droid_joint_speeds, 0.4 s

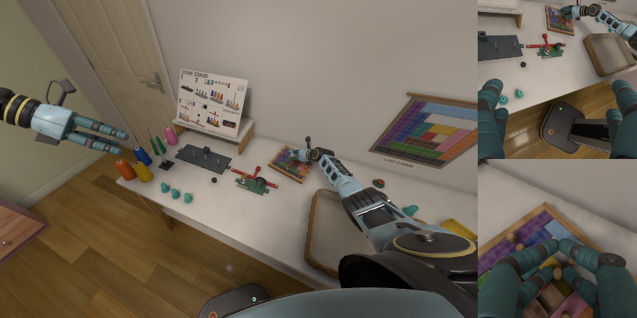R joints 30 37 -12 43 54 -30 71, 632 -537 59, 72 -12 -68, -17 -99 0, 0, tips 19 -5 130, 19 8 131, -19 12 131, -19 -12 132. L joints 74 51 -49 84 -63 90 -108, 523 175 435, 2 -74 -68, -82 -40 41, 112, tips 19 66 131, 19 -66 131, -19 -66 131, -19 66 131. Torso joints 777. Base. Camera 130 -25 697, 65 -21 -73, -31 -95 0

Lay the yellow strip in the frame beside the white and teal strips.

[0.06, -0.05, 0.00, -0.15, 0.08, 0.05, -0.14, 1.00, 0.000, 0.000, 0.000, 0.000, 0.000, 0.000, 0.000, 0.000, 0.000, 0.000, 0.000, 0.000, 0.00, 0.00, 0.00, 0.00, 0.00, 0.00, 0.00, 0.00, 0.000, 0.000, 0.000, 0.000, 0.000, 0.000, 0.000, 0.000, 0.000, 0.000, 0.000, 0.000, 0.000, 0.000, 0.000, 0.000]
